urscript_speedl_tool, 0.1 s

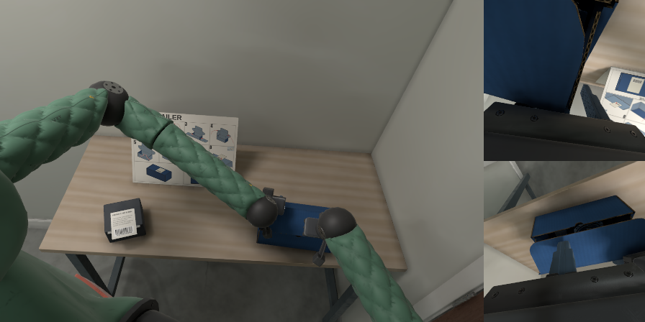R 282 858 489, 5 91 42, -99 0 13, 0. L 152 888 632, 24 67 70, -97 9 23, 63. Base. Camera 1882, 5 75 66, 100 -7 0

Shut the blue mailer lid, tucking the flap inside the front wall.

speedl(in_tool([-0.018, -0.002, 0.080, -0.09, 0.00, -0.15]), a=5) # right
rq_move(255) # right
speedl(in_tool([0.008, -0.004, -0.002, -0.13, 0.01, -0.13]), a=5) # left
rq_move(109) # left
set_base([0.000, 0.000, 0.00])
